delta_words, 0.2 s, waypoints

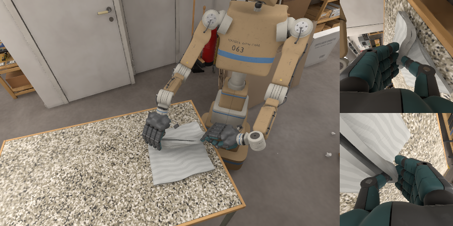R -111 921 624, -26 85 -47, -51 -53 -68, 0, tips 0 -19 181, 43 6 184, 14 6 184, -14 6 184, -43 6 184. L 190 920 663, -75 46 47, 33 88 -34, 0, tips 0 23 179, 43 -2 183, 14 -2 183, -14 -3 183, -43 -2 183. Camera 1049, -2 74 68, 100 3 0

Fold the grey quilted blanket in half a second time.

R left 1 up 1 tipaway 0t500512496i500494497m500494498r500494497l500495498 L right 0 tipaway 0t500498500i500501500m500501500r500501500l500501500
